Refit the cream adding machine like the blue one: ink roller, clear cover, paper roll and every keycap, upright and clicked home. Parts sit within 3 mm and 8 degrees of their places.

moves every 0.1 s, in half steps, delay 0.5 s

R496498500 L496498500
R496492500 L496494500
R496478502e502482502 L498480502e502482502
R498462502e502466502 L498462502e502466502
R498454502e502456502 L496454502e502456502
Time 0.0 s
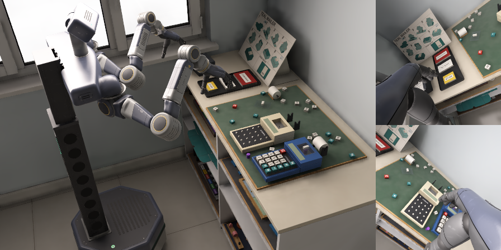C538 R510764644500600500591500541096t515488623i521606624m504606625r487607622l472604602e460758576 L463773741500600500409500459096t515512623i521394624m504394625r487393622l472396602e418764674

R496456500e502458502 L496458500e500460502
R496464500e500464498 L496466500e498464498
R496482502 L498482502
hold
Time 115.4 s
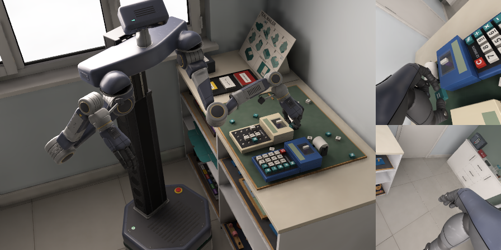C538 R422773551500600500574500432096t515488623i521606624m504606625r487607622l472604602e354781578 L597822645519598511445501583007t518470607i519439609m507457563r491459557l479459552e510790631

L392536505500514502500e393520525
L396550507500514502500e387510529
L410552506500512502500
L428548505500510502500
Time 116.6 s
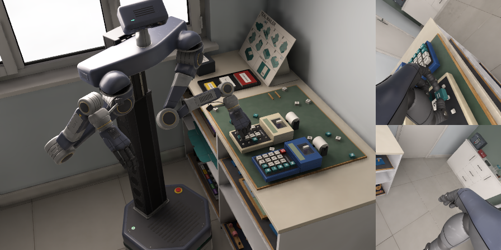C538 R422773551500600500574500432096t515488623i521606624m504606625r487607622l472604602e354781578 L539837647520598506468501595008t518470607i519439609m507455563r490458556l478459551e456797638

L504514506
L504514506
L502510504
L500508502
L500508500
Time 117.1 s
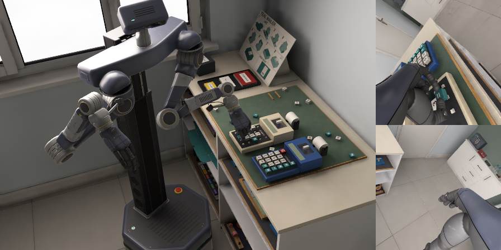C538 R422773551500600500574500432096t515488623i521606624m504606625r487607622l472604602e354781578 L539837647520598506468500595008t518470607i519439609m507455563r490458556l478459551e456798639

L500506502
L500504504
L500502504
hold
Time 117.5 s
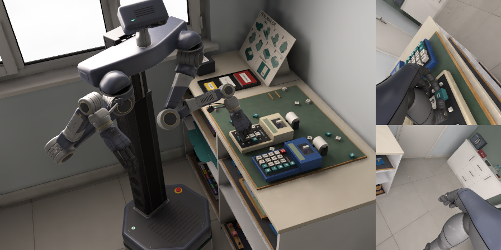C538 R422773551500600500574500432096t515488623i521606624m504606625r487607622l472604602e354781578 L540840647520598507468500595008t518470607i519439609m507455563r490458556l478459551e457798639

hold
Lt500496498i500506497
L500498502t500501500i500501500
L500494502t500502500i500498500
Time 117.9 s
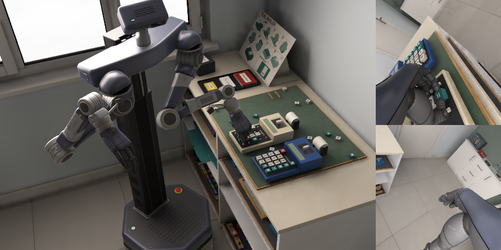C538 R422773551500600500574500432096t515488623i521606624m504606625r487607622l472604602e354781578 L539841647520598506468500595008t518470607i519439609m507455563r490458556l478459551e457798639

L502490504t500503500i501497500
L504488506500498500500t500504500i500495500
L510486510500494502500t499507501i499491500m500501504r500502502l500501502
L527476523500484502500t499505499i498493499m500501506r500502506l501502505
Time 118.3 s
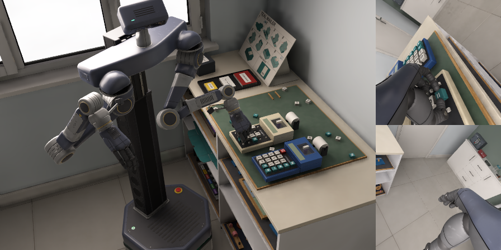C538 R422773551500600500574500432096t515488623i521606624m504606625r487607622l472604602e354781578 L539841647520598507468500595008t518470607i519438609m507455563r490458556l478459551e457798639

L546466540498472502500l500501504e557508483
L564462553496460504500t499500499m500500506e581510480
L577464565496452504500i499500500m500500505r500500502l500500502e595510484
L581476569498450504500m500501505r500500502e600504488
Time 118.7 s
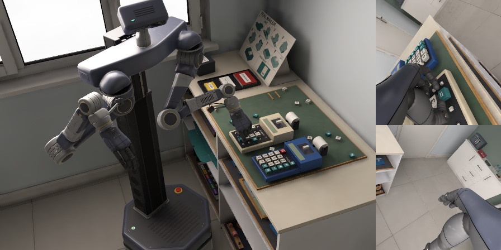C538 R422773551500600500574500432096t515488623i521606624m504606625r487607622l472604602e354781578 L540839648520598507467500594013t518473607i519436609m507455563r490458556l478459551e457798639

L583486570498450502500r500500502e596496490
L583492570496448502500r500500502l500500502e592490492
L583498570496448502500r500500502e588484496
L585500570496448500500r500500502e584478500
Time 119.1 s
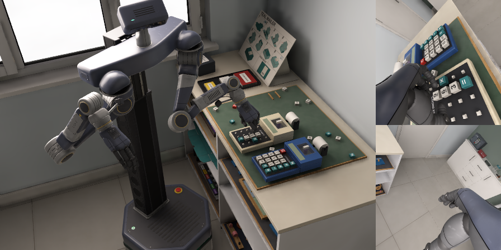C538 R422773551500600500574500432096t515488623i521606624m504606625r487607622l472604602e354781578 L551832657515598510445500584020t517478606i517429608m507456570r490460562l478460555e469800636

L585500570494448500500l501500501e582474502
L583500570494448500500e580470507
L583500570496448500500e577468511
L583500570496448500500l500501501e575466513
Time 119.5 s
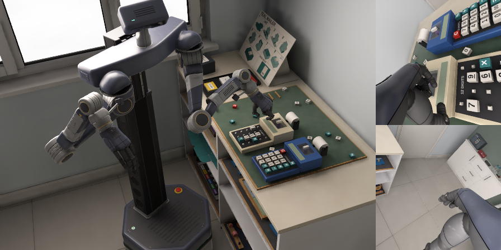C538 R422773551500600500574500432096t515488623i521606624m504606625r487607622l472604602e354781578 L569829672507599512418499557019t517477606i517429608m507457574r490460564l478460558e491800634

L583500568496448498500e573464519
L583502568496448498500e569466525
L583508568496448496500e565466531
L583522568496448496500
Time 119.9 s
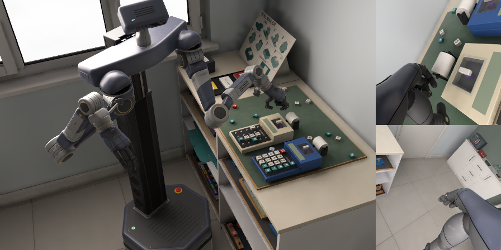C538 R422773551500600500574500432096t515488623i521606624m504606625r487607622l472604602e354781578 L587829687501600510402499521019t517477606i517429608m507457574r490460566l479460559e510795635

L583536566496450496500
L581546567496450496500
L579550563496450496500
L568546553498458496500
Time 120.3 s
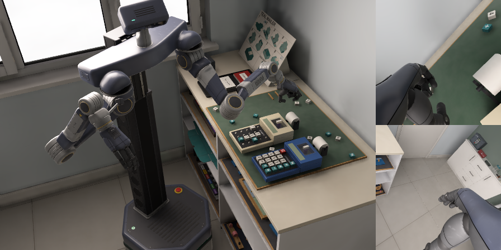C538 R422773551500600500574500432096t515488623i521606624m504606625r487607622l472604602e354781578 L605829702498600506402499482019t517477606i517429608m507457574r490460566l479461560e527787640

L554540542498466494500
L533528525498478496500
L516514507500490498500
L506504500
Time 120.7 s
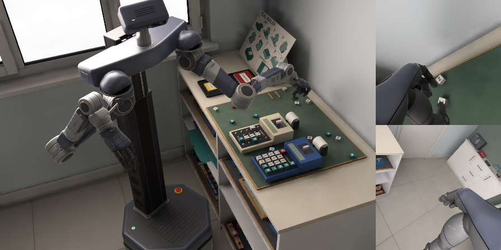C538 R422773551500600500574500432096t515488623i521606624m504606625r487607622l472604602e354781578 L622837717498600502416499446019t517477606i517429608m507457574r490460566l478461560e541783651

hold
hold
hold
hold
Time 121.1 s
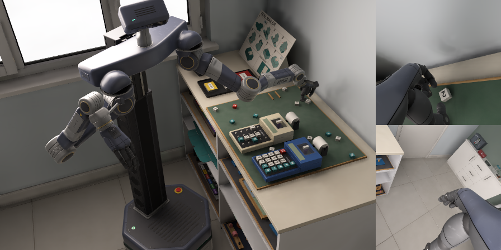C538 R423773551500600500574500432096t515488623i521606624m504606625r487607622l472604602e354781578 L633845725499600500430499429019t517477606i517429608m507457574r490460566l478461560e548783666

L500508500t500496500i500504500
L502516500t501495500i501505500e502500506
L500516502i501505500
L500510500i501505500
L498506502i500505500
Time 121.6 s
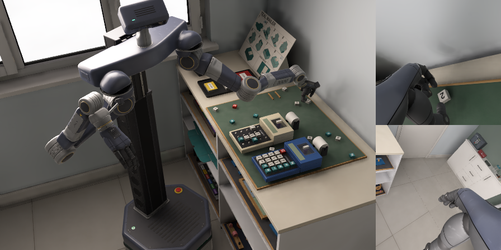C538 R422773551500600500574500432096t515488623i521606624m504606625r487607622l472604602e354781578 L633845725500600500430500429019t517477606i517429608m507457574r490460566l478461560e548783667

Lt500498500i500505500
Lt500497500i501505500
Lt500496500i501505500
Lt500499499i501503498l500500499
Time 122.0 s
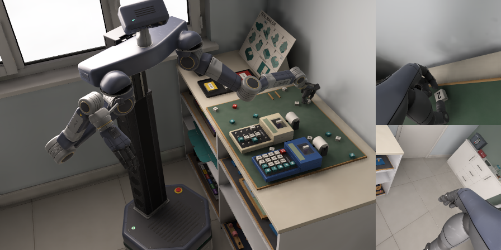C538 R422773551500600500574500432096t515488623i521606624m504606625r487607622l472604602e354781578 L633848725500600500430500429012t518473606i518434608m507457574r490460566l478461560e548784668

Lt500495497i501505496m500500497r500500497l501499498
L498496500t500492496i501508495l501499497
L496488498500498500500m500500497r500500497
L488474493500490500500t501492496i502510495m500500497r500500497l501500498
